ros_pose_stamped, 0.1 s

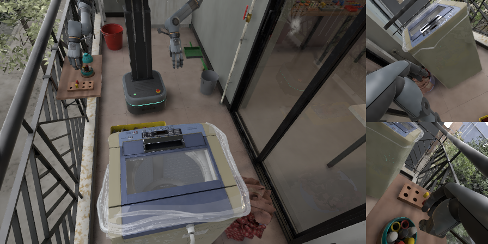R 518 -455 903, 7 -2 -100, 95 -30 7, 16, tips 16 30 123, 25 63 125, 6 63 124, -13 40 66. L 620 116 946, 0 0 -100, -100 0 0, 96, tips 17 13 122, 29 -106 123, 6 -107 125, -18 -107 121. Base. Camera 1742 -235 1770, -58 25 -77, 29 95 9
right_pose: {position: {x: 0.5177, y: -0.4549, z: 0.9034}, orientation: {x: 0.806, y: 0.591, z: 0.024, w: 0.027}}
right_gripper: {position: 0.0165}
right_thumb: {thumb_x: 0.0164, thumb_y: 0.0303, thumb_z: 0.1233}
right_index: {index_x: 0.0250, index_y: 0.0633, index_z: 0.1245}
right_middle: {middle_x: 0.0056, middle_y: 0.0634, middle_z: 0.1245}
right_ring: {ring_x: -0.0131, ring_y: 0.0405, ring_z: 0.0664}
left_pose: {position: {x: 0.6195, y: 0.1157, z: 0.9464}, orientation: {x: -0.707, y: 0.707, z: 0.000, w: 0.000}}
left_gripper: {position: 0.0960}
left_thumb: {thumb_x: 0.0169, thumb_y: 0.0126, thumb_z: 0.1220}
left_index: {index_x: 0.0291, index_y: -0.1060, index_z: 0.1235}
left_middle: {middle_x: 0.0056, middle_y: -0.1069, middle_z: 0.1246}
left_ring: {ring_x: -0.0180, ring_y: -0.1070, ring_z: 0.1210}
base: {forward: 0.0000, left: 0.0000, turn_left: 0.000}

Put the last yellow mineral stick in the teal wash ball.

right_pose: {position: {x: 0.5622, y: -0.4673, z: 0.9013}, orientation: {x: 0.823, y: 0.567, z: 0.023, w: 0.028}}
right_gripper: {position: 0.0166}
right_thumb: {thumb_x: 0.0165, thumb_y: 0.0302, thumb_z: 0.1233}
right_index: {index_x: 0.0247, index_y: 0.0632, index_z: 0.1245}
right_middle: {middle_x: 0.0056, middle_y: 0.0629, middle_z: 0.1245}
right_ring: {ring_x: -0.0133, ring_y: 0.0399, ring_z: 0.0657}
left_pose: {position: {x: 0.6200, y: 0.1159, z: 0.9459}, orientation: {x: -0.707, y: 0.707, z: 0.000, w: 0.000}}
